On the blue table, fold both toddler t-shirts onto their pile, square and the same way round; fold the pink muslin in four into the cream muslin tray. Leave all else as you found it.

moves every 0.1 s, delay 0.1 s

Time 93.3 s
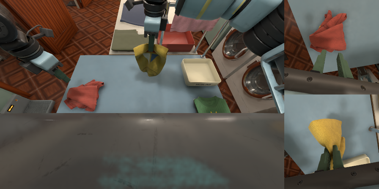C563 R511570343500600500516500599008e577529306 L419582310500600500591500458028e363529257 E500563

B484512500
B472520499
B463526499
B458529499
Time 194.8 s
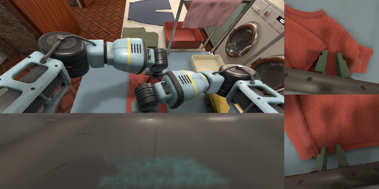C563 R507623284498600500600502502022e584567300 L517622347500594534600502496022e447546306 E500563

R529479501500500499500 L497481494500496499500
R522484501500500498500 L497486496500497499500
R512491501 L498493498
hold
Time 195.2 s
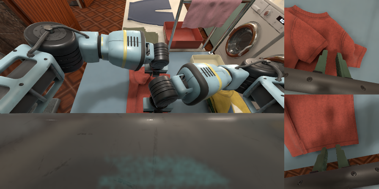C563 R518615285500600500600500501022e593562299 L516615345500594534600500501022e445542307 E500563

hold
hold
R512498500500500500503 L492496499499500500503
R525494502501500500504 L481492497498500500500
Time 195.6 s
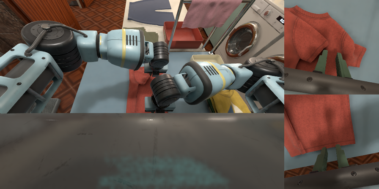C563 R518614285500600500600500502023e593562299 L516614344500594534600500501022e445542307 E500563

R539491505503500500500 L471487493497500500500
R547489507503500500500 L466486489497500500500e464486499
R548489510503500500500 L465486488497500501500
R544490513503500500503 L468487486496500501500
